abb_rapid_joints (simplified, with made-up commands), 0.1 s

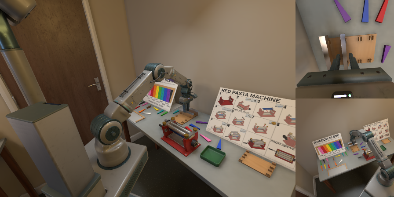R joints 23 57 2 66 -2 58 -81, 665 -247 838, 0 0 -100, -86 50 0, 28. Torso joints 491. Base. Camera -308 -415 1371, 82 42 -38, 41 -91 -13
MoveAbsJ [23.1,56.9,1.8,65.6,-1.8,57.7,-81.0], v10, fine, tool0;
g_MoveTo 27.9;
Set_torso [491.5];
Set_base [0.0,0.0,0.0];

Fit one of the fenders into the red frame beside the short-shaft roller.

MoveAbsJ [23.2,58.3,1.8,65.8,-1.9,56.1,-81.0], v150, fine, tool0;
